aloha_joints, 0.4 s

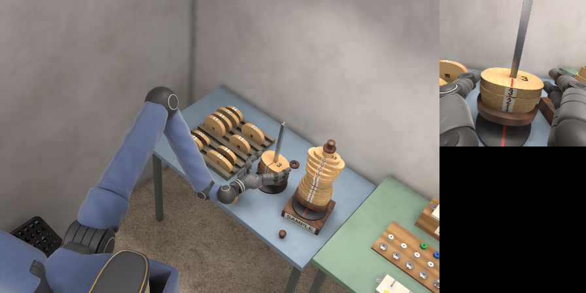R joints 1 105 -119 113 -76 -69 8, -373 -967 134, -52 -86 0, -85 51 12, 132, tips 0 -76 177, 15 83 178, -15 74 179. Torso joints 475. Base. Camera -445 397 1645, 15 -67 -73, -96 -29 7
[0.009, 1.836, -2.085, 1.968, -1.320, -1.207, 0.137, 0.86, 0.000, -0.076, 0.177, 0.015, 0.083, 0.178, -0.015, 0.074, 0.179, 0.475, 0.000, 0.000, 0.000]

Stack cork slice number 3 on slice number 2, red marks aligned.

[-0.140, 2.016, -1.884, 2.079, -0.930, -1.059, -0.463, 0.94, 0.000, -0.084, 0.177, 0.015, 0.087, 0.178, -0.015, 0.081, 0.179, 0.476, 0.000, 0.000, 0.000]
